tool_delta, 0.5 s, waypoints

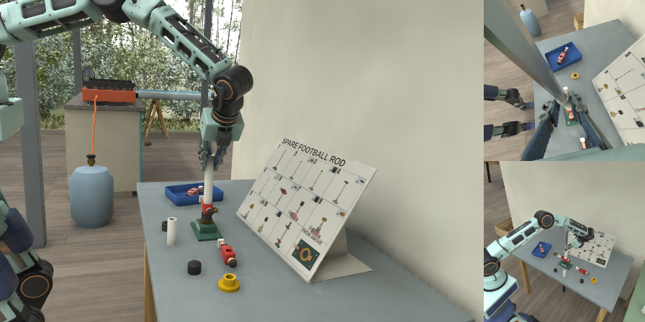R -71 247 976, -20 80 57, 95 0 33, 23. Base. Camera 453, 2 23 97, 100 -7 0

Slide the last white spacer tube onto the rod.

R499500501499500501533 B500500500
